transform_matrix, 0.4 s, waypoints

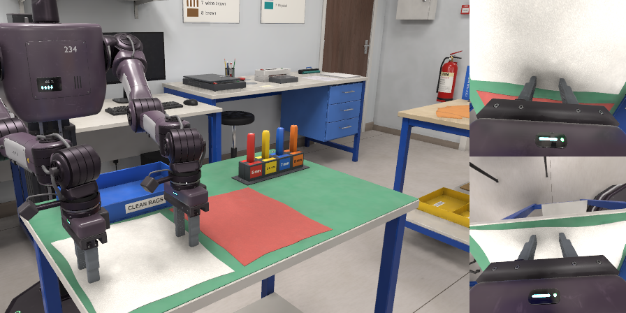R 679 -139 814, 0 0 -100, -100 0 0, 46. L 679 80 814, 0 0 -100, -100 0 0, 46. Base. Camera 1402 -344 1264, -75 58 -31, 61 79 1
right matrix: 0.000 -1.000 -0.001 0.679 -1.000 0.000 0.002 -0.139 -0.002 0.001 -1.000 0.814; gripper: 0.046
left matrix: 0.003 -1.000 0.003 0.679 -1.000 -0.003 0.003 0.080 -0.002 -0.003 -1.000 0.814; gripper: 0.046
base: 0.000 0.000 0.000

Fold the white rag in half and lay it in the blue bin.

right matrix: 0.009 -1.000 0.001 0.677 -1.000 -0.009 0.002 -0.139 -0.002 -0.001 -1.000 0.810; gripper: 0.036
left matrix: 0.003 -1.000 -0.003 0.677 -1.000 -0.003 0.000 0.081 0.000 0.003 -1.000 0.811; gripper: 0.036
